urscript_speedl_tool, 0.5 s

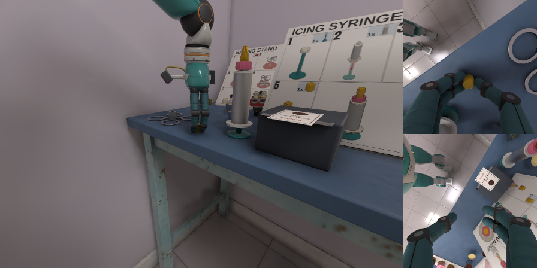R 206 -133 173, 0 100 0, 13 0 99, 46, tips 0 -32 146, 12 31 147, -12 31 147. L -12 117 406, -1 100 0, -19 0 98, 15, tips 0 16 146, 12 -16 147, -12 -16 147. Base. Camera 135, 0 33 94, 100 0 0

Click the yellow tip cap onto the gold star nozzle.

speedl(in_tool([0.000, 0.000, 0.000, 0.00, 0.00, 0.00]), a=5) # right
rq_move(162) # right
set_thumb([0.000, 0.000, 0.000]) # right
set_index([0.000, 0.000, 0.000]) # right
set_middle([0.000, 0.000, 0.000]) # right
speedl(in_tool([0.000, 0.000, 0.000, 0.00, 0.00, 0.00]), a=5) # left
rq_move(255) # left
set_thumb([0.000, -0.036, -0.018]) # left
set_index([0.000, 0.027, -0.013]) # left
set_middle([0.000, 0.027, -0.012]) # left
set_base([0.000, 0.000, 0.000])
